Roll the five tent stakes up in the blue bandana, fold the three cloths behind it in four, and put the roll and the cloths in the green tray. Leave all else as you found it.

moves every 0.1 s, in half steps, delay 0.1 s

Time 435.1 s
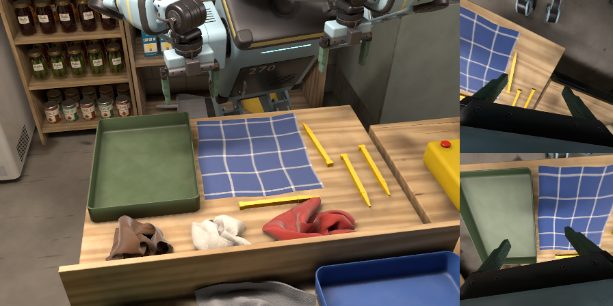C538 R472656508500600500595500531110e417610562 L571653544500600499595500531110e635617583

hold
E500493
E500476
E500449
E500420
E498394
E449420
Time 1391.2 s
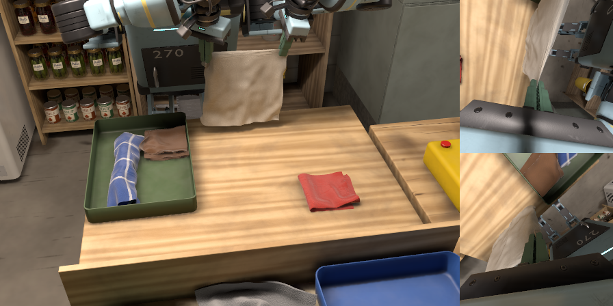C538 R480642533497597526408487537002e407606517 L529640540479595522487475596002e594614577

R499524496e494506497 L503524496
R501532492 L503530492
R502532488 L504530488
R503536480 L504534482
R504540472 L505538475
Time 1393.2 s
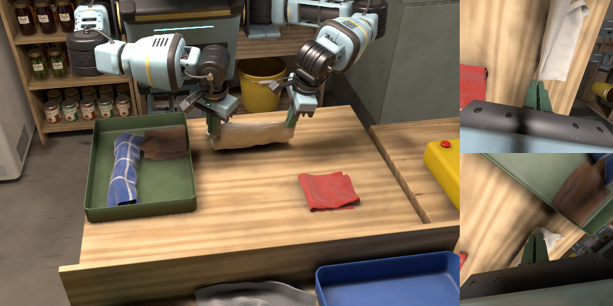C538 R484680503498598519418487556002e411625513 L534678510480597517488481597002e589628564

hold
L502500498
hold
R500502498 L501500496
R502500482498506502500 L502498482498498500500
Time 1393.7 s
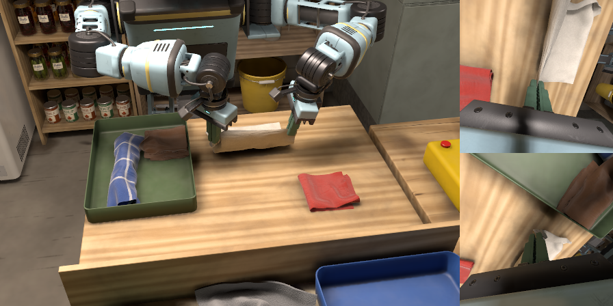C538 R484683500498599517421488560002e412625513 L534681507481597515488483598002e588629563

R505498466498512502500 L507498467
R506498458498516502500 L508498459498500500500e481492475
R506500458496518501500 L506498456496500497500
R506502458496516503500 L504498458
R504504458496516503500 L503498460496500499500
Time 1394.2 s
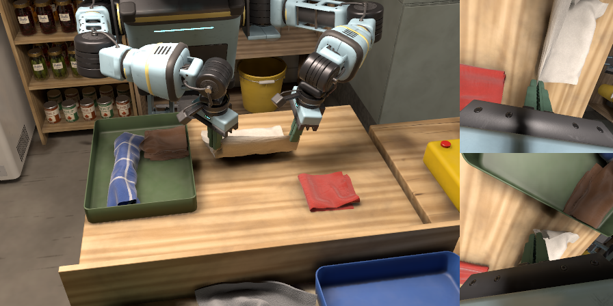C538 R485682491498599515428488569002e417626514 L536680498481597513487485598002e584628557

R503516460494518503500 L503504464
R503522462493520505500e527502508 L502508468
R503528464493520507500e535508509 L500510472
R505530464493518507500 L500512472
R503534466493518507500 L500514474
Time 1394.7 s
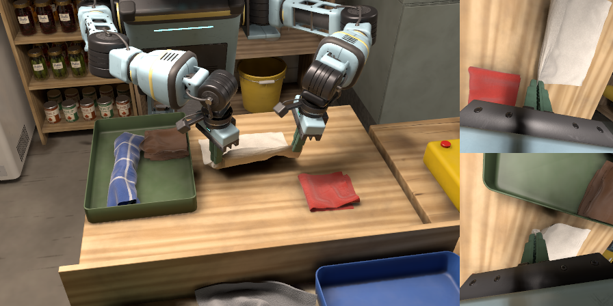C538 R486686482496599511440488579002e423628515 L536681489481598511487486598002e580628553

R502530468493518507500 L499512476
R503518480495512505500 L500506486
hold
L500498500
R498500500
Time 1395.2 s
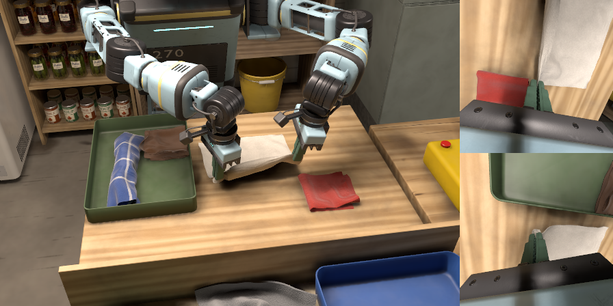C538 R487692475492599508451489586002e431632518 L536684485481598511487486598002e577630549

R498500498
hold
hold
R498484516496508499500 L498494514496498499500
R496468530494516501500 L497490526494496499500
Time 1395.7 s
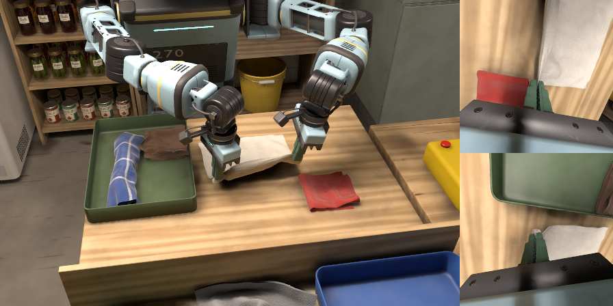C538 R487692475492599508451489587002e428631517 L536684485481598511487486598002e578629550

R493460537494518501500 L495486534494496499500
R492466541494518501500 L495488536494496499500
R492476545494522499500e459468490 L494492542492496499500
R489484549492526499500e459466492 L492494547492498499500
R489490551492528499500 L491496551492500499500
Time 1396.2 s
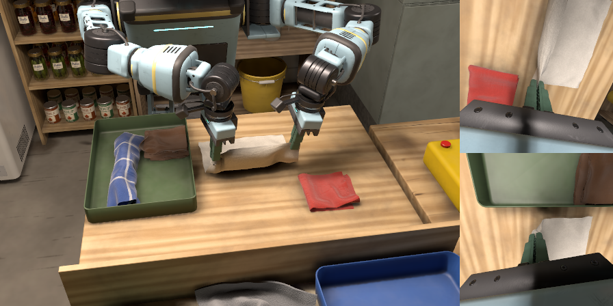C538 R485684487493600503469495595002e417622514 L535681495482598503483494598002e586628559

R489494551492528499500 L491500551492500499500
R489502549492526499500 L493508550492500499500
R490508545492524499500 L492510545492500499500
R492514541492524499500e486488500 L492514543494500499500
R493516539492522497500e490488501 L493516539494500499500
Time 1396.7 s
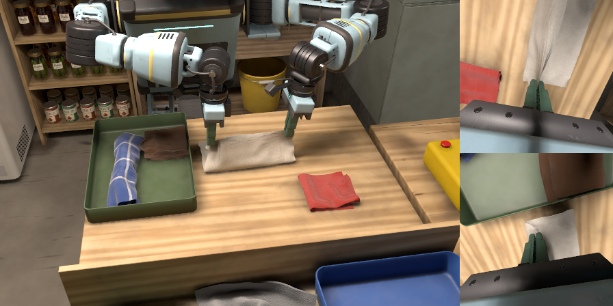C538 R482683499494600497490502600002e410619514 L532682507483599496483501599002e592629567

R493520537492520497500e488494500 L495520538494500499500e514506528
R493526533494518497500e492500499 L495524536494500499500e515506526
R496526530494516497500 L494524529492500499500e513504524
R494528527494516499500 L494528527494500499500
R497524524496512499500 L497522524496500499500
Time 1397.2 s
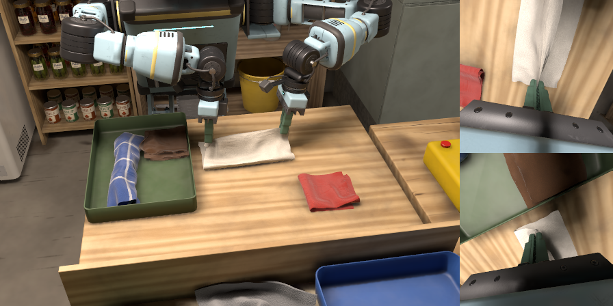C538 R480689509495600492509509599002e408617514 L531688517484598490483507598002e596631575

R497524522498508498500 L497520522498500500500
R496522518498506498500 L498518518498500500500
R496518516498506500500 L496518516498500500500
R499512510498504500500
L500504502
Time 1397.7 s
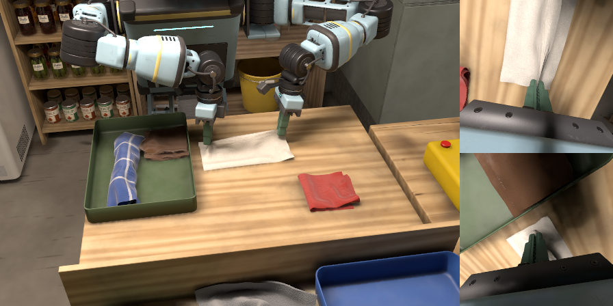C538 R479696515495599489518511598002e408619513 L529694523485598487483510598002e597633578

L500500500
hold
hold
R500504502 L500504502498500500500
R497508504 L499508504
R497510504 L501512504
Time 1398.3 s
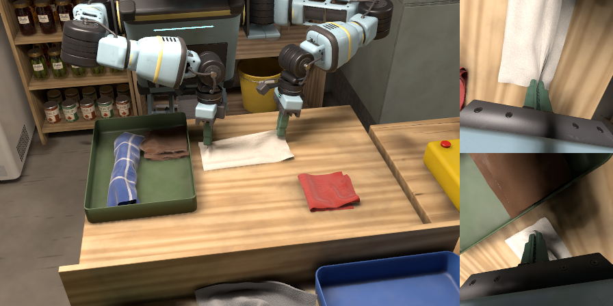C538 R479696515495599489518512598002e408620513 L529694523485598487483511598002e598633578

R497510504 L501510504
L499506504
R500502500
hold
hold
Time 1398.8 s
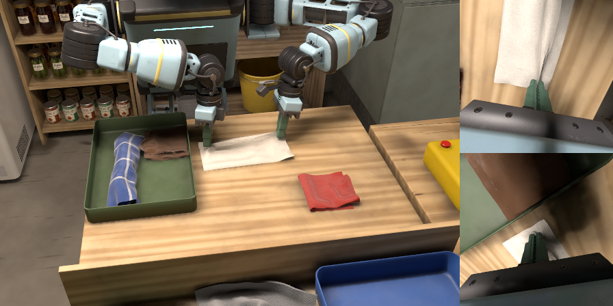C538 R479698516495599489518512598002e408620513 L529696524485598487483511598002e598634579

R500500502500500500510 L500500502500500500510
R499498506500500500514 L499498504500500500513
R499496506 L499496506
R499494506500500500504 L499494506500500500504
R499492506 L501492504
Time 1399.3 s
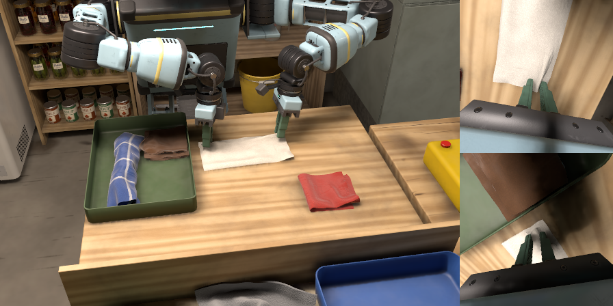C538 R479697517495599489518512598020e408620513 L529695525485598487483511598019e598634579

R499490506500500500504 L503490504500500500504
R499486506 L503486506
R497480504500500500503 L503482506500500500503
R496470501 L506476503
R496464501500500500503e489474505 L508470501500500500503
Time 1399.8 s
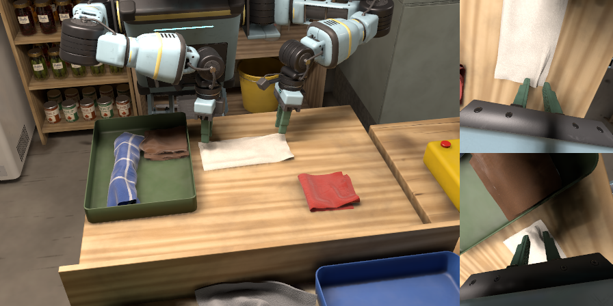C538 R478693518495599489518512598027e408618513 L530692526485598487483511598026e599633581

R490460501 L508468501
R484460500500502500500 L506470499500502498500
R472464496503508496500 L505476495501516496500
R459470492505514493503 L503480490501530496504
R451474491508516489500 L504484488501534496500
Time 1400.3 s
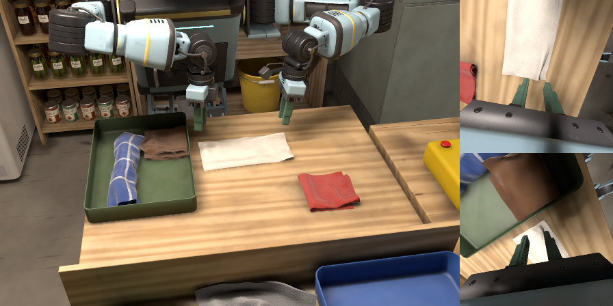C538 R472682518498600491523510597033e398612514 L532684525485598488495511599033e599630582

R447474491508516489500 L504486488501536494500e494488483
R445476491508516489500 L504488486501536494500e492488481
R445476491508516489504 L504488486501536494503e492490481
R445476491507516491500 L502488486501534496500e492494481
R445474491507516491500 L504488488503534496500e492492483
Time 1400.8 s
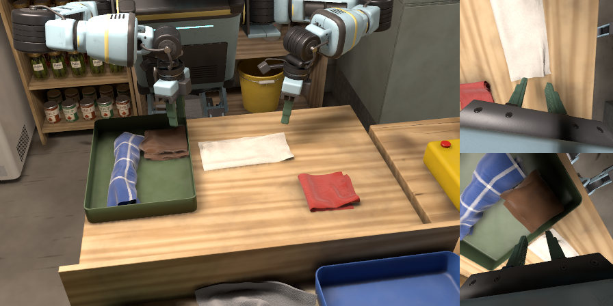C538 R459676515506600497537501593037e381611516 L533680522487599493525510596036e597628578

R445476491507516491500 L504488488501536494500
R445476491508516489503 L504486486501536494503
R445476491508516489500 L504488486501534494500
R449476491507516491500 L504488488501532496500
R468486496 L501492492500520498500
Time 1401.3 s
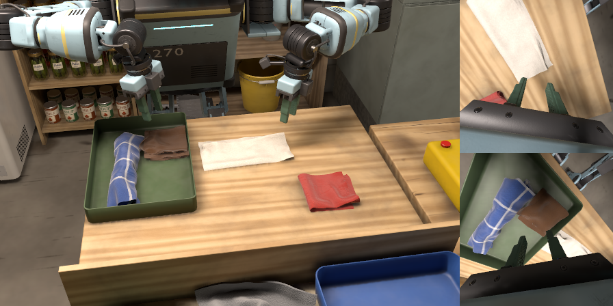C538 R442669512517599502552489585040e357613524 L534676518491600498558507581039e594626573

R490496499
R500500500500500500500
L502500500500500500500
hold
hold
R482502498502512500500e484496512 L500510498498512500500
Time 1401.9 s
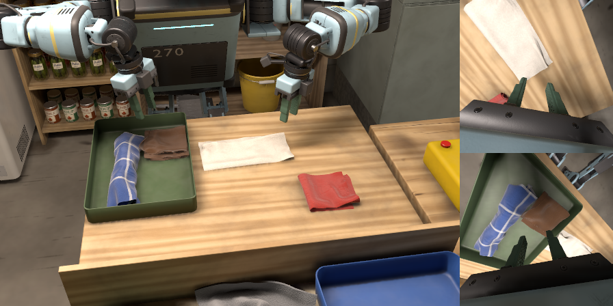C538 R441668512518598502553489584040e355613524 L534676518491600499561506579039e594626572

R462502497504524499500e467498524 L498518498498526498503e499502494
R454500496506530499500 L496520497498532498500
R452500496506530499500 L495518495496534497500
R454504496506528499500 L498524498498532498500
R456502496504528499500 L498520498498532498500
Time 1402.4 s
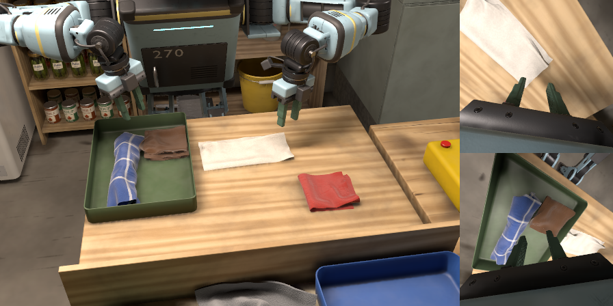C538 R431668511519598503570484570040e345615531 L533681517493600499579506561042e593628571

R454502498506530499500 L496520497498532498500
R454502498506530499500 L496520497498532498503
R456504496506528501500 L496522497498532500500
R458504496506528501500 L499522496498530500500
R464504497506528499500 L498524498498522498500
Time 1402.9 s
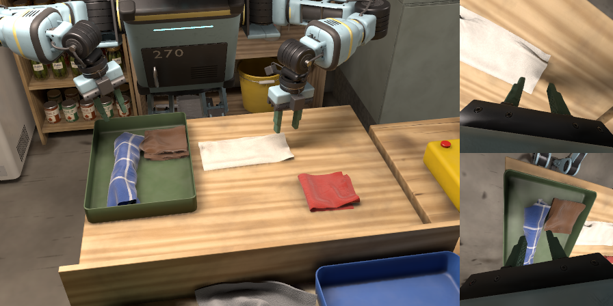C538 R418669510520598503586481547040e336618539 L533687517494600499593506535045e593631569

R468506496506528497500e476502527 L498528500498514500500
R472508496506526499500e481504524 L496530499498512500500e496504499
R474506497506526499500 L498530498500510500500
R476506497506526499500 L496528497500510500500
R480506497506526499500 L496526499500510500500
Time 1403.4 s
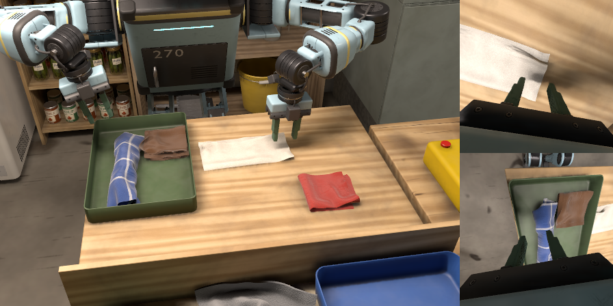C538 R411671509523597503594477525040e331620544 L532693516495600499597505523045e592632568

R486504498502516498500 L498522500
R492502499 L500518500
R498502500500500500500 L500516500
L500512500
R500500500 L500506500
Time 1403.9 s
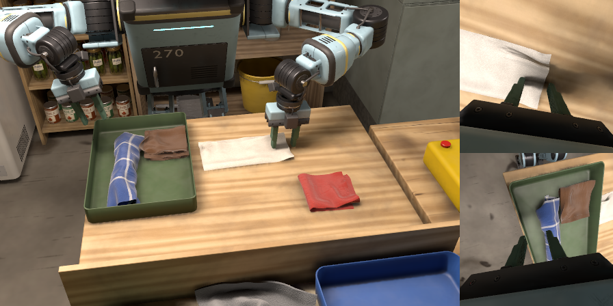C538 R408672509524597503596476513040e329622547 L532700516495600499598505519045e592635567

L500502500
hold
hold
L500502500
L500504500
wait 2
L500504500500502502495
hold
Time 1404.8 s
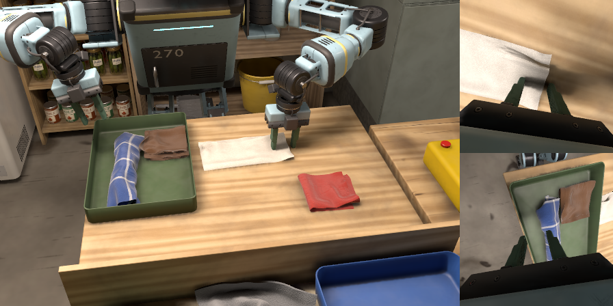C538 R408672509524597503596476513040e329622547 L532700516495600499598505519045e592635567

L498504500
hold
L496504499500500500496
hold
hold
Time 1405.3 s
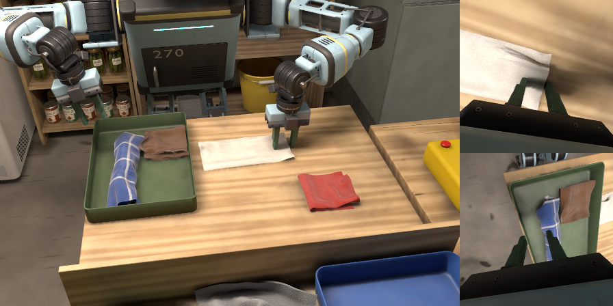C538 R408672509524597503596476513040e329622547 L532700516496600499598504518038e592635567

L496502499
L496502499500500502495
L496502499
hold
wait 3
L498502500502500502495
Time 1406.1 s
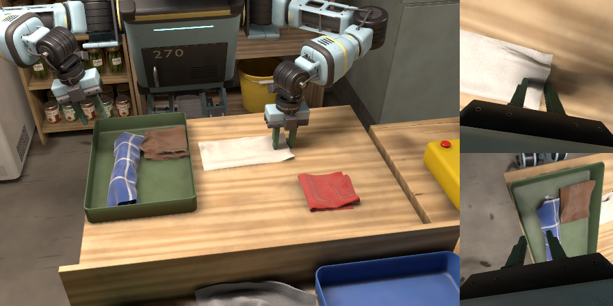C538 R408672509524597503596476513040e329622547 L531700516495600498598505518033e591635567

hold
hold
hold
L498504500500500500495
hold
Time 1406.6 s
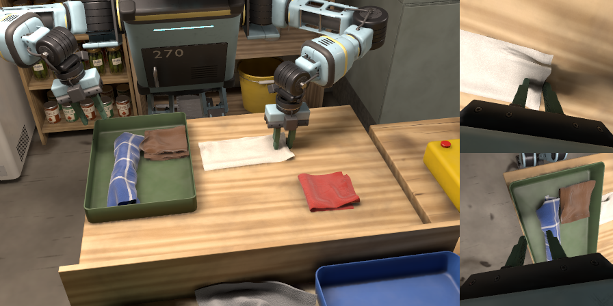C538 R408672509524597503596476513040e329622547 L531700516495600499598505518024e591635567

L498502500
hold
L500504500500500500496
L500502500
hold
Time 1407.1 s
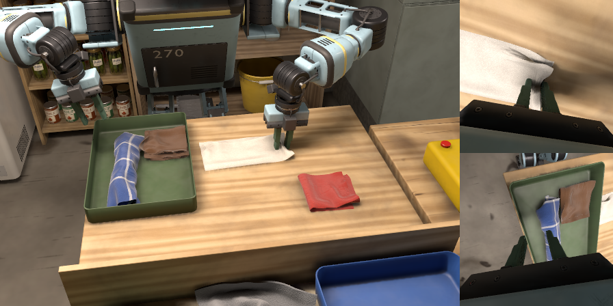C538 R408672509524597503596476513040e329622547 L531700516494600499598506518020e591635566

hold
L500502500500500500496
hold
L500504500
hold
L500502500500500500495
hold
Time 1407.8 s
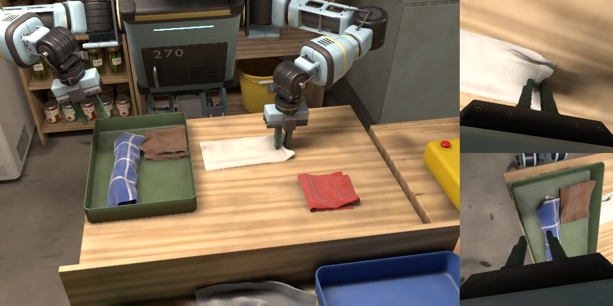C538 R408672509524597503596476513040e329622547 L530700516494600499598506518011e591635566

L500504500
hold
L498504500500500498497
L498504500500500498497
L498504500
hold
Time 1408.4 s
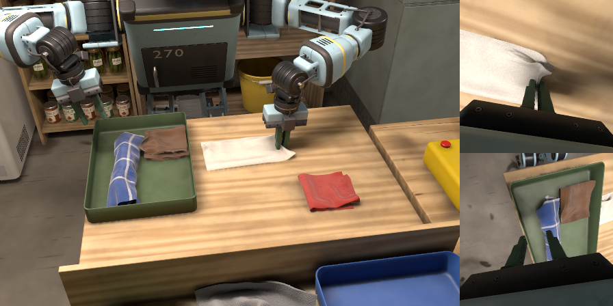C538 R408672509524597503596476513040e329622547 L530700516495600499598505518007e591635566

L498504500
hold
L498504500500500500495
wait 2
L498492502
L494482501
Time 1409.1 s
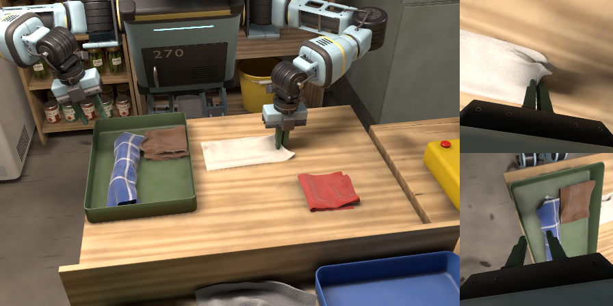C538 R408672509524597503596476513040e329622547 L530699516495600499598505518004e591635566

L494476499
L494476497
L496484497
hold
hold
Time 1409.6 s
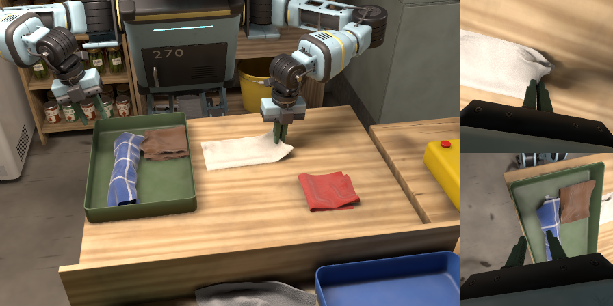C538 R408672509524597503596476513040e329622547 L528695515495600499598505518004e590634565

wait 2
L490484499501500496500
L478466497503500490500e476474469
L471458494504500488500e473470464
L468460496502500488500e469472463
L466464495502500486500e465474461
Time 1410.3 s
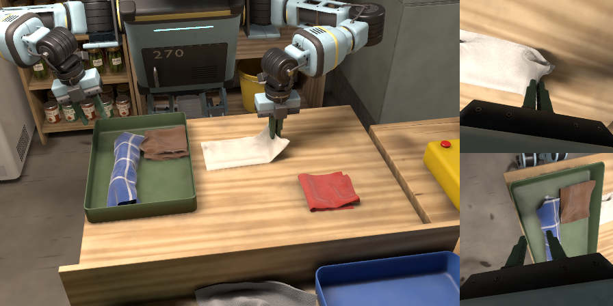C538 R408672509524597503596476513040e329622547 L524688515501600500598499518004e585628558

L465468493504500484500e456472454
L459474492504500484500
L455476492502500484500
L455484492502500482500
L453492492502500482500
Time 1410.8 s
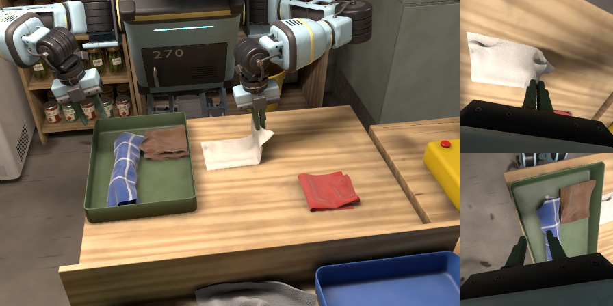C538 R408672509524597503596476513040e329622547 L513680513516599503597484518004e570622545

L453498492504500482500
L453504492504500482500
L453510492502502484500
L454518494502502486500e432500469
L458522494502500486500e437498475
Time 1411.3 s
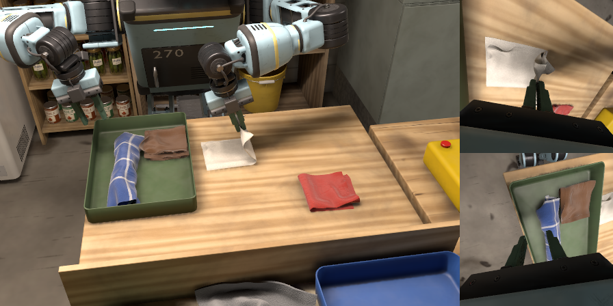C538 R408672509524597503596476513040e329622547 L501681511530595506594469517004e555621537

L461524493502500486500e434492479
L465526493501500490500e440490484
L469524494501500492500e449498487
L472528496501500494500e459512488
L474528497501500494500e461518489
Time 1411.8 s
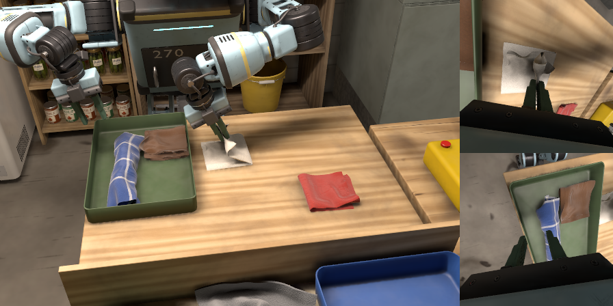C538 R408672509524597503596476513040e329622547 L490688509541591508589458517004e536621531

L484516498
hold
L500500500
hold
hold
